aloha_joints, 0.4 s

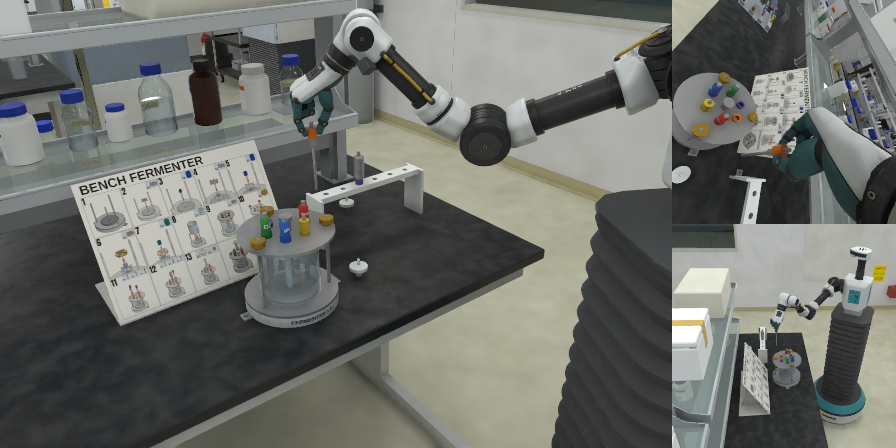R joints 57 19 77 14 -96 -21, 624 -397 339, 3 -22 -98, 98 18 -1, 6, tips 15 31 124, 16 59 125, 6 45 63, -10 42 56, -22 42 51. Torso joints 448. Base. Camera 649 739 710, -5 -88 -46, -100 8 -4
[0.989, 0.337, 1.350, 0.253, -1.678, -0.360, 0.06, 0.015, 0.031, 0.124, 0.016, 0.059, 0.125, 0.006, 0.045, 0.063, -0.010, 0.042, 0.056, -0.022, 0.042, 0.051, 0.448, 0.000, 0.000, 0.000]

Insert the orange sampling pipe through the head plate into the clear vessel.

[1.122, 0.231, 1.110, 0.311, -1.576, -0.594, 0.00, 0.018, 0.059, 0.112, 0.021, 0.033, 0.112, 0.006, 0.045, 0.063, -0.011, 0.042, 0.057, -0.022, 0.042, 0.051, 0.448, 0.000, 0.000, 0.000]
